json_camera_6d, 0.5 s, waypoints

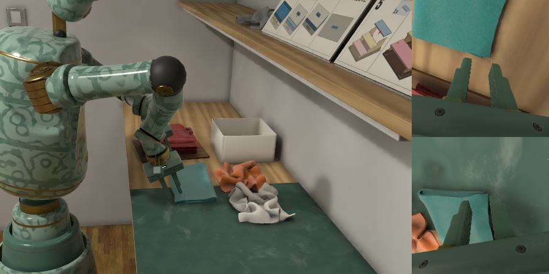R -98 169 1392, 30 84 45, -91 39 -12, 25. L -143 71 1647, 35 87 36, -91 40 -7, 25. Base. Camera 693, 5 -94 -35
{"right": {"position": [-0.098, 0.169, 1.392], "rotation": [0.283, 0.374, -0.883, -0.910, 0.395, -0.124], "gripper": 0.025}, "left": {"position": [-0.143, 0.071, 1.647], "rotation": [0.207, 0.299, -0.932, -0.913, 0.401, -0.074], "gripper": 0.025}, "base": [0.000, 0.000, 0.000]}

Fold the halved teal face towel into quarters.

{"right": {"position": [-0.086, 0.139, 1.378], "rotation": [0.558, 0.251, -0.791, -0.816, 0.340, -0.468], "gripper": 0.030}, "left": {"position": [-0.145, 0.028, 1.633], "rotation": [0.304, 0.325, -0.896, -0.930, 0.307, -0.204], "gripper": 0.028}, "base": [0.000, 0.000, 0.000]}
